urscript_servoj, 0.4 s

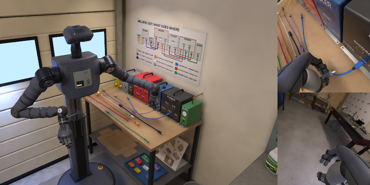R joints -31 34 -31 143 -30 -79 79, 289 -200 985, 16 11 -98, 86 -50 9, 23, tips 15 28 124, 24 66 125, 6 66 125, -10 40 66, -21 39 59. L joints -37 44 37 98 43 -95 159, 220 618 940, 43 8 -90, 90 -8 42, 11, tips 14 -34 124, 23 -58 125, 6 -60 125, -10 -43 56, -22 -41 51. Torso joints 884. Base. Camera 1451 -596 1938, -70 57 -44, 62 78 3
servoj([-0.5389, 0.5888, -0.5443, 2.4971, -0.5283, -1.3862, 1.3781]) # right
rq_move(194) # right
set_thumb([0.015, 0.028, 0.124]) # right
set_index([0.024, 0.066, 0.125]) # right
set_middle([0.006, 0.066, 0.125]) # right
set_ring([-0.010, 0.040, 0.066]) # right
set_little([-0.021, 0.039, 0.059]) # right
servoj([-0.6396, 0.7636, 0.6398, 1.7128, 0.7565, -1.6637, 2.7790]) # left
rq_move(227) # left
set_thumb([0.014, -0.034, 0.124]) # left
set_index([0.023, -0.058, 0.125]) # left
set_middle([0.006, -0.060, 0.125]) # left
set_ring([-0.010, -0.043, 0.056]) # left
set_little([-0.022, -0.041, 0.051]) # left
set_torso([0.884])
set_base([0.000, 0.000, 0.0000])

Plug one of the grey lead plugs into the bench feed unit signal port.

servoj([-0.5422, 0.5918, -0.5420, 2.4976, -0.5274, -1.3834, 1.3809]) # right
rq_move(193) # right
set_thumb([0.016, 0.027, 0.124]) # right
set_middle([0.007, 0.065, 0.125]) # right
set_little([-0.021, 0.040, 0.059]) # right
servoj([-0.5734, 0.8176, 0.6660, 1.5291, 0.7789, -1.6483, 2.7509]) # left
rq_move(255) # left
set_thumb([0.017, -0.052, 0.118]) # left
set_index([0.022, -0.049, 0.122]) # left
set_middle([0.006, -0.052, 0.122]) # left
set_little([-0.021, -0.041, 0.051]) # left
set_base([0.000, 0.000, 0.0003])
